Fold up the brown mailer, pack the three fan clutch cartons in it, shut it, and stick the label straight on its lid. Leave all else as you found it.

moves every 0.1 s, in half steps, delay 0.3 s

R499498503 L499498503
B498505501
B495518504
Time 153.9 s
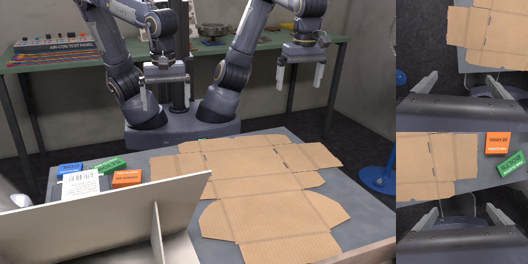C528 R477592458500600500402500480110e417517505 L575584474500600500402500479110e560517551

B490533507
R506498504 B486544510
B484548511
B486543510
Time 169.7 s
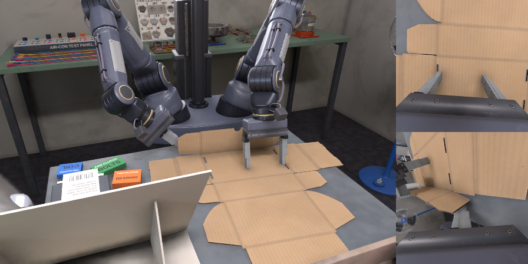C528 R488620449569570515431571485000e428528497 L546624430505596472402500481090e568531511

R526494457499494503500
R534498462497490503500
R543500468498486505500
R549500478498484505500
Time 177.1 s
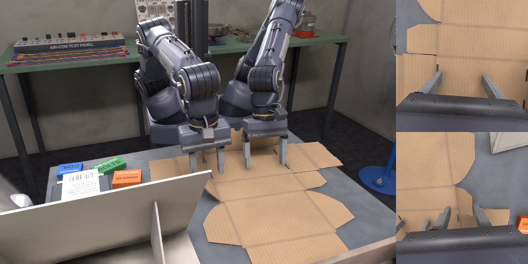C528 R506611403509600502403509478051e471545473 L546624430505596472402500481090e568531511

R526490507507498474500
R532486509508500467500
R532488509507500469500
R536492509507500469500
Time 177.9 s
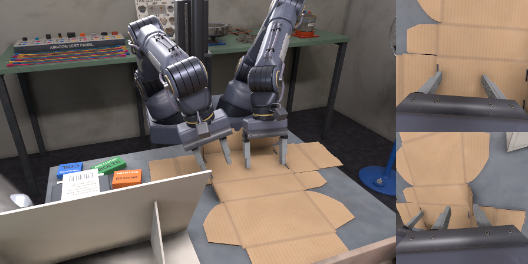C528 R512606404531595506407531479051e464544472 L546624430505596472402500481090e568531511

R534524510504500483500
R529532508506500487500
R531528507504500488484
R522528506500500496500
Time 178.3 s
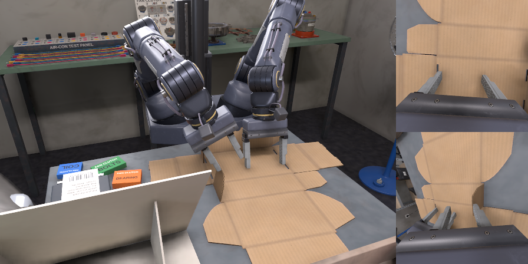C528 R520605406546588510414547480050e462545471 L546624430505596472402500481090e568531511

R515532505499500503470
R508538503498500505500
R505540502498500505480
R503536501500500504500
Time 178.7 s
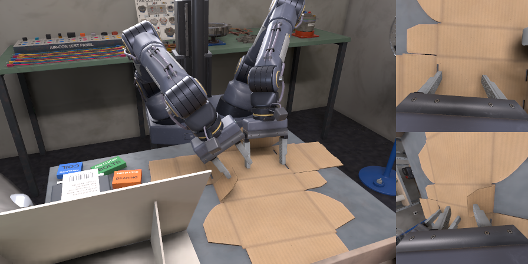C528 R526611407552584512418554482051e461547469 L546624430505596472402500481090e568531511

R500530500
R500518500
hold
hold
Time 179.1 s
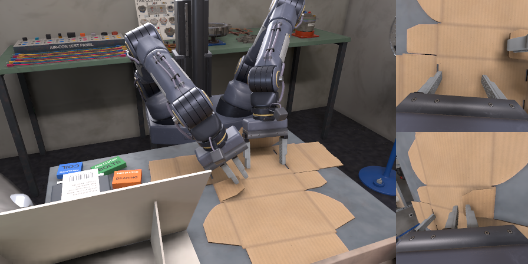C528 R527618407550586511416551481016e463549468 L546624430505596472402500481090e568531511

R490482497497500514514
R478456494494500528524
R469450487491500536500
R462464481492500538500
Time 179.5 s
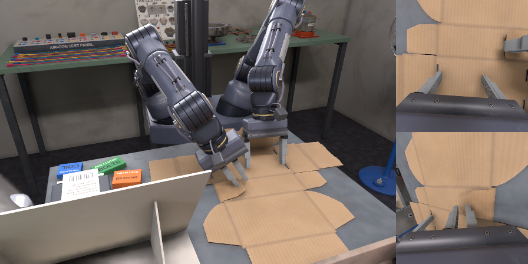C528 R527620407549586511416550481016e463550468 L546624430505596472402500481090e568531511

R458478476492500540500
R455488475492500538500
R457502474491500536500
R464516474491500532500
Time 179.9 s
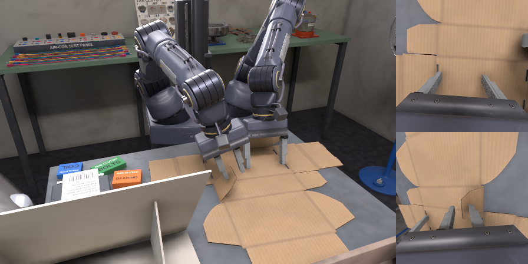C528 R521612405528596506407529479039e470547471 L546624430505596472402500481090e568531511

R481534480495500519500
R494544485
R501532493501500502500
R501512497
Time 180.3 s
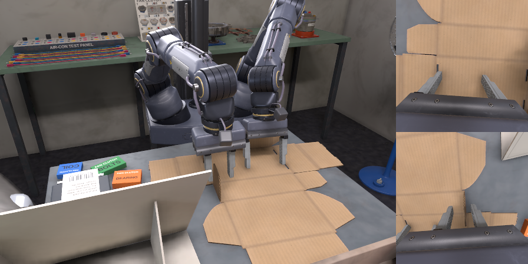C528 R513612399504600501402504478040e478551470 L546624430505596473402500481090e568531511

hold
R500500500500500500497
R500500500500500500496
R501500502
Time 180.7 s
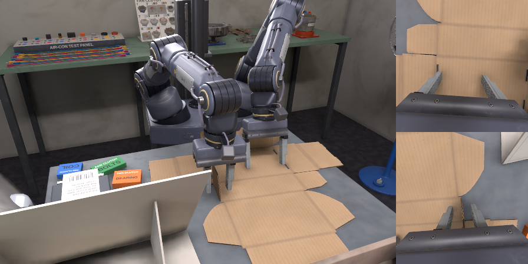C528 R512618397500600500402500478040e480555468 L546624430505596473402500481090e568531511

hold
R501498502500500500497
hold
R500500500500500500497
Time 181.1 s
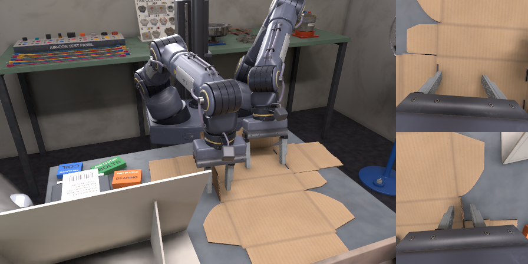C528 R512619397500600500402500478036e480556468 L546624430505596472402500481090e568531511

hold
R500500500500500500497
hold
R500498500500500500497
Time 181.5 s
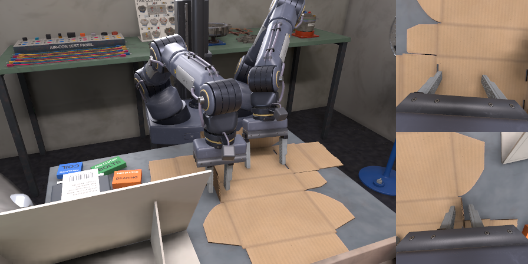C528 R512618398500600500402500478030e480556468 L546624430505596472402500481090e568531511

hold
R499500503500500500497
hold
R500500500500500500497
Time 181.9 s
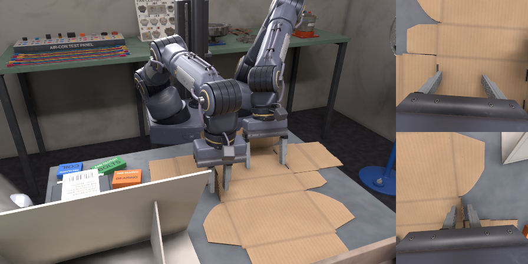C528 R512618397500600501402500478024e480556468 L546624430505596473402500481090e568531511

hold
R500500500500500500497
hold
R501498502497500499497
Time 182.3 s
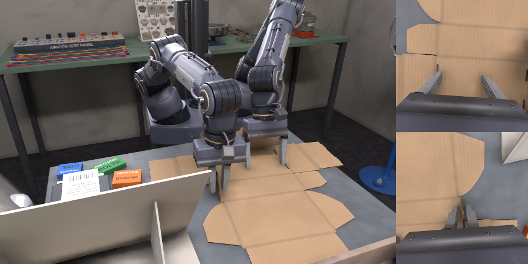C528 R512618398500600501402500478018e480556468 L546624430505596473402500481090e568531511

hold
R498498501500500500497
R498500501
R500500500500500500497
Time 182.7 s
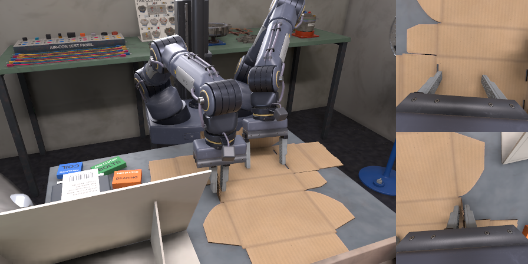C528 R512619397500600500402500478012e480555468 L546624430505596473402500481090e568531511

R501500502500500500500
hold
hold
R495490515507500501500
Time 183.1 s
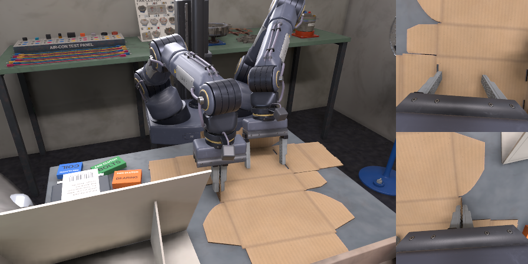C528 R512618398500600500402500478003e480555468 L546624430505596473402500481090e568531511

R493482531514500503500
R492474544519498503500
R493470552521498504500
R495474556526496505500
R496480555526496505500
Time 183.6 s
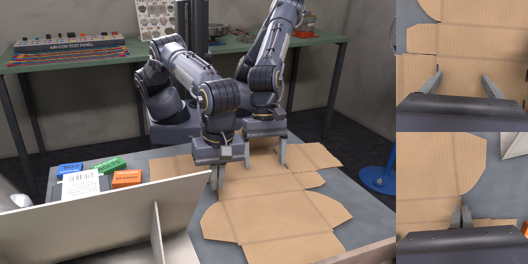C528 R511618400499600504402500480003e479555468 L546624430504596473401500484090e569531511

R498488555525494503508 L506538500
R500492554525494503500
R502496542
R504498526515494500508
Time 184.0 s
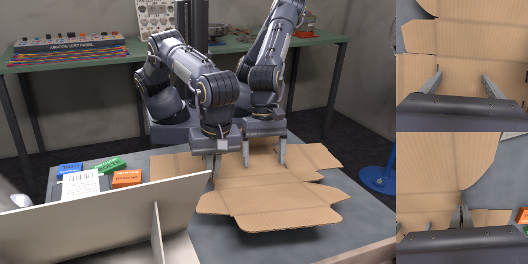C528 R509614407496599514402499481004e478552470 L545624431503597474401500487090e569531511

R506502519
hold
hold
hold
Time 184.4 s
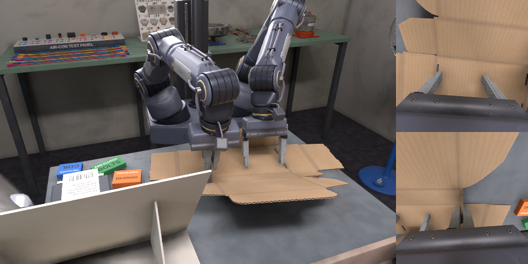C528 R508613412495598521402499480005e478551470 L545624431503597474401500487090e570531511

R506504515488496498490
R504502520473496496500
R502502525463498493500
R499504524465498495500
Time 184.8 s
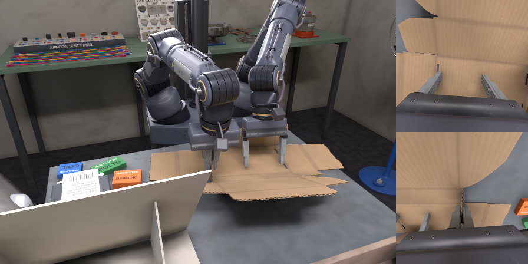C528 R508612412495598521402499479005e478552470 L545624431503597474401500487090e570531511

R499506524466498496500
R501506523465492499500
R500508526464490502500
R500510526464490502500
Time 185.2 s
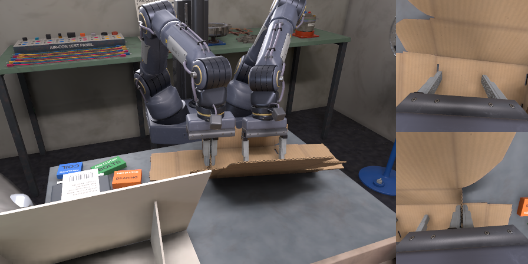C528 R507612415500600493402499482003e472535483 L546624431503597474401500486090e570531511

R500512526465492503500
R500514526468492506500 L504538499
R500516528475494508500
R499518529489492511500
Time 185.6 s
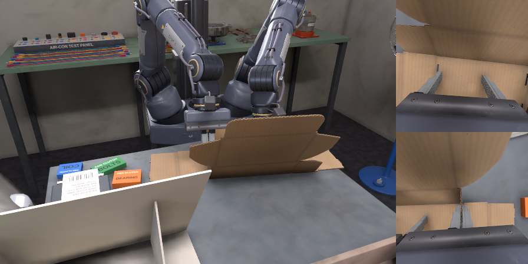C528 R507612418505593464401498483002e466524496 L546624431504596474401500486090e569531511

R500522532
R499528535507492512500
R499534539
R499538539
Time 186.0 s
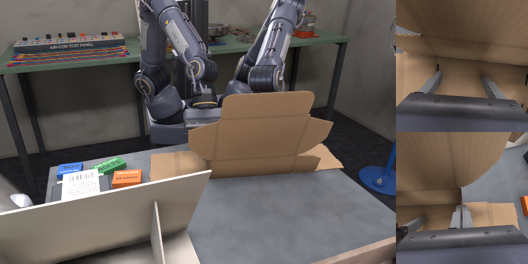C528 R507613421507584447401498484002e468519506 L546624431504597474401500486090e569531511

R500538532
hold
R501534523
hold
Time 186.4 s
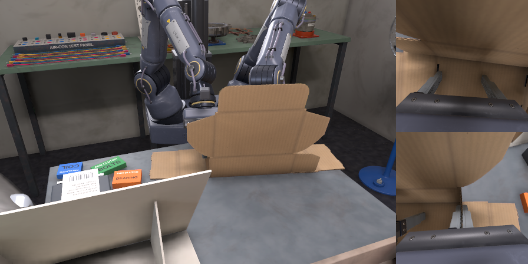C528 R506613424508582443401498484003e469518509 L546624431503597474401500487090e570531511

hold
hold
R501534519
hold
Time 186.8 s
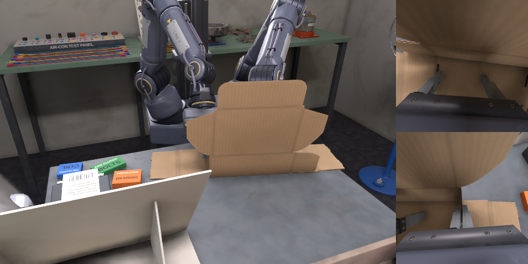C528 R506614424507582443401498484002e469518510 L546624431503596474401500487090e570531511

hold
R502536521517496515506
R503538524516500513500
R502540527518502512500
R502536521515502511506
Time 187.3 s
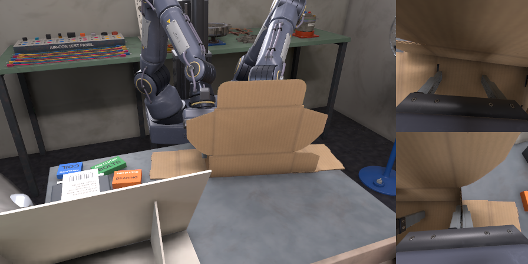C528 R506614425507582443401498484002e469518510 L546624431503596474401500487090e570531511

R502532514512502508500
R503530514509502505500
hold
hold
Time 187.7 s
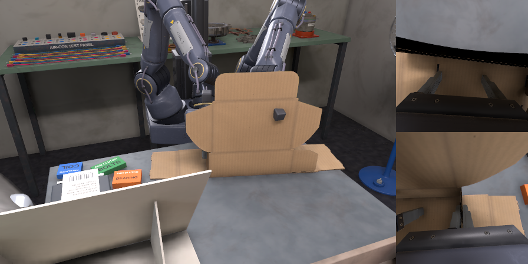C528 R506616427504584446401496487004e471519510 L546624431503596474401500487090e570531511

R503530514509498505490
hold
hold
hold
hold
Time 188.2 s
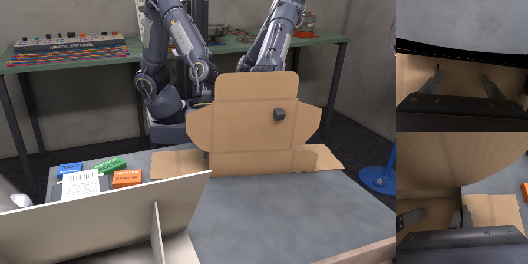C528 R506616427503584446401497489003e472519510 L546624431503596474401500487090e570531511

hold
L505518496500492500460
L511500500501492504460
L537480511505494524460
R501532513 L567466527509500544500
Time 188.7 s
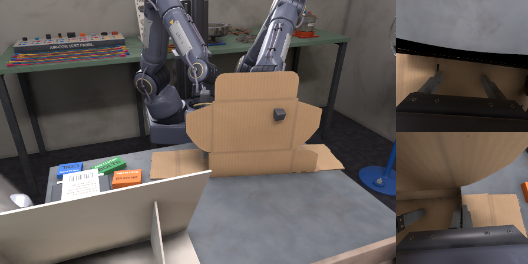C528 R506616427504584446401498489002e471518510 L546624431503596474401500487090e570531511

R498530512 L584464542509508559500
L582474549510512563500
L578492555510512563500
L576504560510512561460
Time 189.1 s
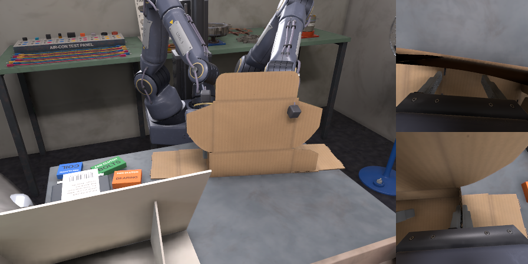C528 R506616427505584446401499489002e471518511 L552620433490597477402486485090e579531515

L565512571507510555460
L553512584508508546460
R497530510 L526510597506504530462
L502508605
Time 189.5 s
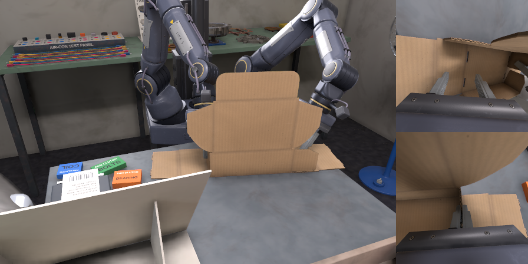C528 R507616428505584446401499489002e471518511 L568617444448584486416447490053e601538525

L488506608
L477506604
L448508575
L427508534
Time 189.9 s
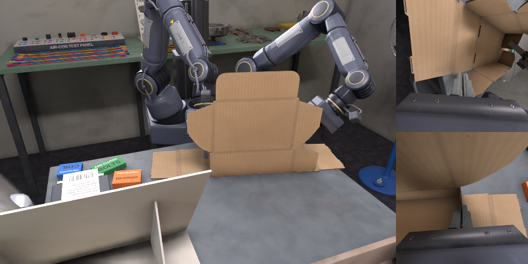C528 R507616428505584446401499489002e471518511 L575619463430571490430429490000e609539537

R497532510 L455506490
L508502462e519524473
L534502450
L532500450
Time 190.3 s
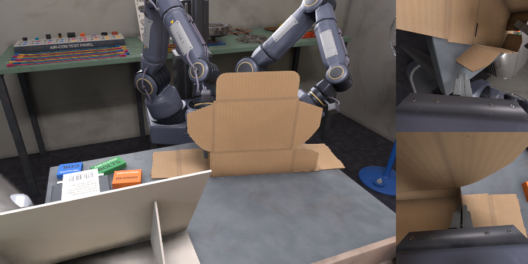C528 R507616428505584446401498489002e471518511 L566621478430571490430429490000e605532546

L519500451
L513500452
L508496449500500500500
L504492451
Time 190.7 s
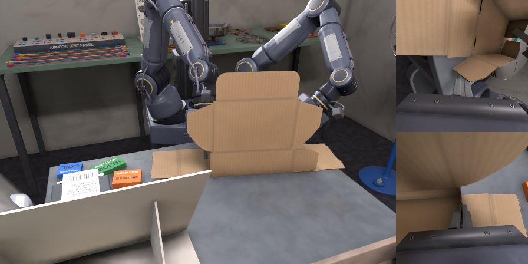C528 R507616428505584446401499489002e471518511 L569621470430571491430429490000e608537541

L495492450500504500500
L487494451499508498500
L474496452500512496500
L466496458500516494500
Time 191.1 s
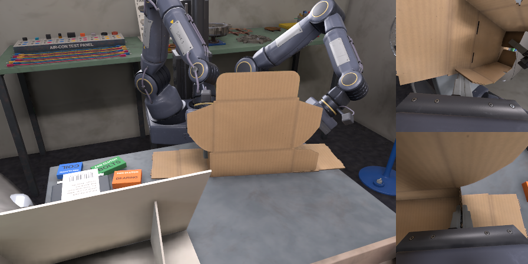C528 R507616428505584446401499489002e471518511 L571620460430571491430429490000e610541533

L456500466500518494500
L449502475500518494500
L447502487500518494500
L451502496498518494500
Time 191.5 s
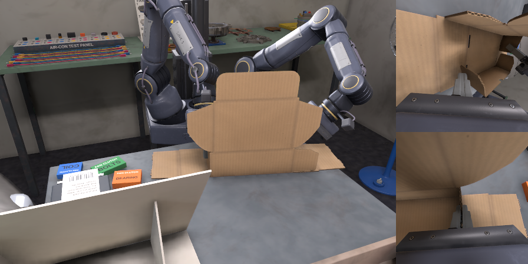C528 R507616428505584446401499489002e471518511 L568619451431572496428431494000e608545524

L455504505498518494500
L456508514500518494500
L458508524500518494500
L463508530498518494500
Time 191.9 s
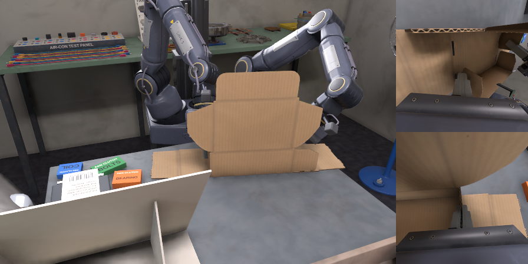C528 R507616428505584446401499489002e471518511 L557620447435575506425434506000e603547516

L479504522
hold
hold
hold
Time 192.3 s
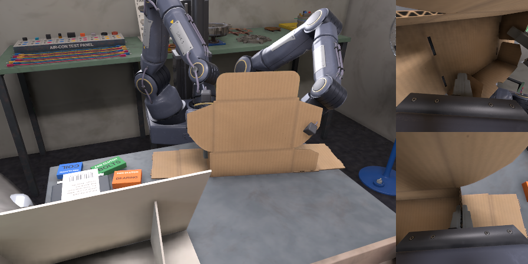C528 R507616428505584446401499489002e471518511 L549621451439578513423438516000e600545514

hold
hold
L500502500
L499502498
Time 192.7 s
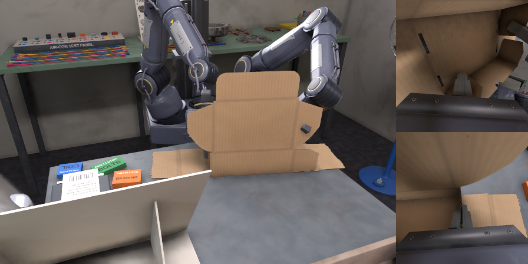C528 R507616428505584447401499489002e471518511 L548621452440579514423438518000e600545514

hold
L498500501
hold
hold
L527498481501488504500
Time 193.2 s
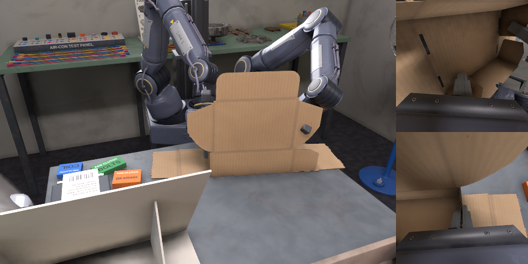C528 R507616428505584447401499489002e471518511 L548622452440579514423438518000e600545514

L557496464503474507500
L581496471502466510500
L584496490500466511500
L583492481498468512500
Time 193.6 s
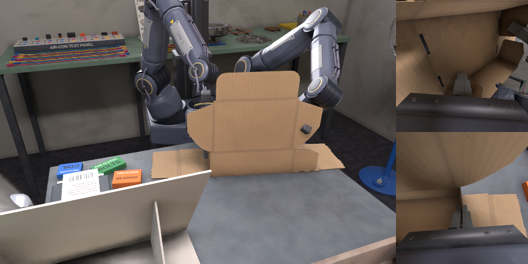C528 R507616428505584447401499489002e471518511 L549622451439578513423438516000e600546514

L580488457500470511500
L576492431500480506500
L567500415499490503500
L557504412
